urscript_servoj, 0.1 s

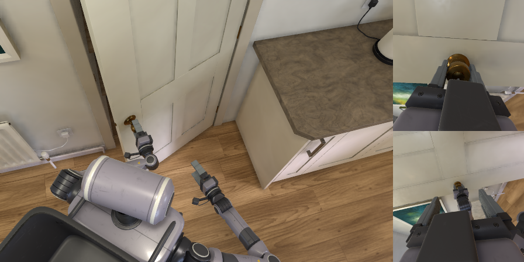R joints 45 60 -79 120 -122 -4 -93, 410 -78 853, 46 87 -15, -5 -15 -99, 94. L joints 16 15 -45 97 -68 -100 -15, 472 282 818, 58 81 -2, -11 6 -99, 50. Torso joints 298. Camera -87 -218 2166, 45 15 -88, 48 -87 9
servoj([0.7832, 1.0404, -1.3834, 2.0964, -2.1337, -0.0750, -1.6270]) # right
rq_move(0) # right
servoj([0.2809, 0.2592, -0.7850, 1.6903, -1.1945, -1.7471, -0.2565]) # left
rq_move(120) # left
set_torso([0.298])

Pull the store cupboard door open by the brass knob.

servoj([0.7836, 1.0491, -1.4699, 2.0284, -2.1751, -0.2984, -1.5965]) # right
servoj([0.2502, 0.1718, -0.7688, 1.6495, -1.2922, -1.7357, -0.1674]) # left
rq_move(146) # left
